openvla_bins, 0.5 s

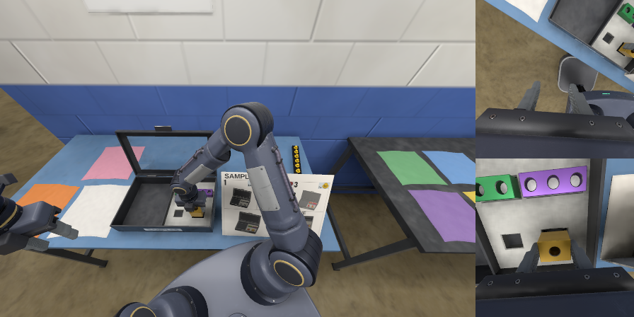R -182 222 696, 0 66 76, 100 1 -1, 51. L -434 195 381, 0 66 75, 91 -32 27, 50. Base. Head -24 49. Camera 748, 0 -66 -75

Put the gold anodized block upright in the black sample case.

128 131 132 128 128 128 95 128 128 128 128 128 128 115 128 128 128 128 128
